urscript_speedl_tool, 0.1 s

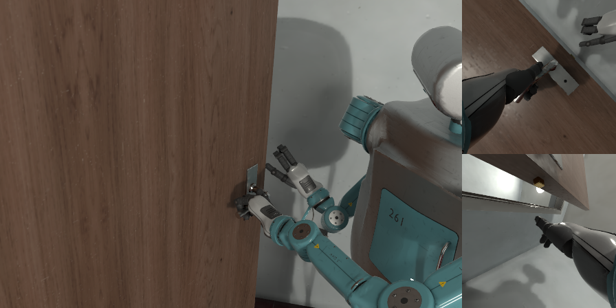R 173 798 1455, -44 -6 90, -40 -88 -25, 0, tips 64 96 80, 23 80 105, 5 84 111. L 68 813 1170, -43 75 51, 48 67 -57, 0, tips 64 -96 79, 23 -59 89, 5 -56 88. Camera 1790, 2 47 88, 100 -4 0

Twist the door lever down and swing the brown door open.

speedl(in_tool([0.000, 0.000, 0.000, 0.00, 0.00, 0.00]), a=5) # right
rq_move(255) # right
set_thumb([0.000, 0.000, 0.000]) # right
set_index([0.000, 0.000, 0.000]) # right
set_middle([0.000, 0.000, 0.000]) # right
speedl(in_tool([0.015, 0.123, -0.112, -0.03, 0.18, 0.25]), a=5) # left
rq_move(255) # left
set_thumb([0.000, 0.000, 0.000]) # left
set_index([0.000, 0.000, 0.000]) # left
set_middle([0.000, 0.000, 0.000]) # left
